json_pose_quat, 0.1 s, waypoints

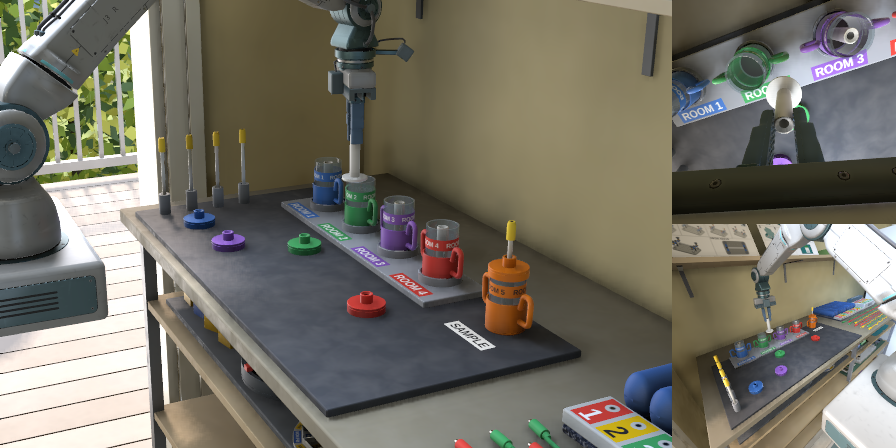R 662 82 212, 0 -1 -100, -22 -97 1, 16. Base. Camera -119 -1502 656, 40 86 -33, 91 -42 0
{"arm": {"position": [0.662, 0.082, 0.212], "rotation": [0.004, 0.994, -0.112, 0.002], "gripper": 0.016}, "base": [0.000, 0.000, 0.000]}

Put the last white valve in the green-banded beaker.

{"arm": {"position": [0.674, 0.107, 0.214], "rotation": [0.001, 0.993, -0.120, 0.001], "gripper": 0.010}}
